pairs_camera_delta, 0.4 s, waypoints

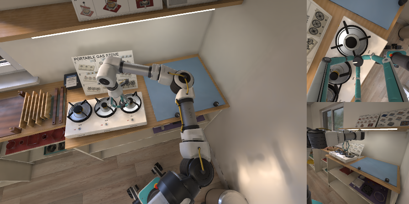R -196 14 914, 7 47 88, 16 87 -47, 29, tips 0 -20 198, 18 10 199, -18 11 199. Base. Head -39 60. Camera 1766, 0 -49 -87

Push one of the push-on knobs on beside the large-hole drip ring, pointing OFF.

position x=-153 y=+60 z=-29 rotation rx=+4.1 ry=+3.3 rz=+19.9 grip=-15 thumb thumb_x=+0 thumb_y=+18 thumb_z=-6 index index_x=-25 index_y=-16 index_z=-11 middle middle_x=+24 middle_y=-14 middle_z=-10 | base forward=+0 left=+0 turn_left=+0.0
